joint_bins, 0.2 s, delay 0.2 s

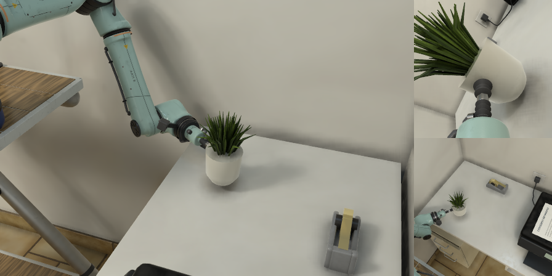R joints -82 86 -29 106 -70 58 45, 714 233 85, 84 -55 -1, -40 -59 -71, 0. Camera 1009 -632 713, -28 79 -55, 94 34 0

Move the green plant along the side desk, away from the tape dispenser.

129 130 129 125 129 129 128 0
